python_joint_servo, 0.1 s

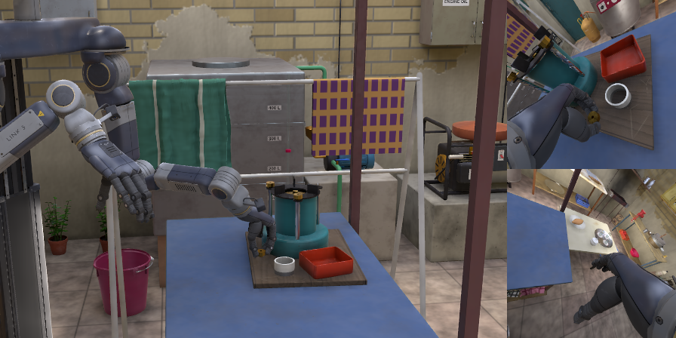R joints 54 57 -66 120 40 -98 40, 463 -204 331, 0 0 -100, 100 0 0, 96, tips 15 -12 123, 21 106 124, 4 106 125, -13 107 122, -28 104 102. L joints 17 15 -20 78 -30 -82 75, 489 320 64, -1 0 -100, -33 -94 0, 19, tips 14 -26 124, 23 -60 125, 6 -60 125, -10 -43 56, -22 -42 51. Torso joints 714. Base. Camera 1268 -1162 735, -46 85 -26, 88 48 -1
right.servo_j([0.944, 0.988, -1.151, 2.089, 0.691, -1.716, 0.706])
right.gripper.move(0.096)
right.move_thumb(0.015, -0.012, 0.123)
right.move_index(0.021, 0.106, 0.124)
right.move_middle(0.004, 0.106, 0.125)
right.move_ring(-0.013, 0.107, 0.122)
right.move_little(-0.028, 0.104, 0.102)
left.servo_j([0.292, 0.270, -0.348, 1.355, -0.529, -1.433, 1.311])
left.gripper.move(0.019)
left.move_thumb(0.014, -0.026, 0.124)
left.move_index(0.023, -0.060, 0.125)
left.move_middle(0.006, -0.060, 0.125)
left.move_ring(-0.010, -0.043, 0.056)
left.move_little(-0.022, -0.042, 0.051)
torso.move(0.714)
base.move(0.000, 0.000, 0.000)

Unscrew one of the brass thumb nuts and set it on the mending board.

left.servo_j([0.287, 0.262, -0.347, 1.282, -0.540, -1.363, 1.359])
left.gripper.move(0.004)
left.move_thumb(0.014, -0.037, 0.121)
left.move_index(0.023, -0.056, 0.124)
left.move_middle(0.005, -0.054, 0.122)
left.move_ring(-0.010, -0.043, 0.055)
left.move_little(-0.021, -0.042, 0.051)
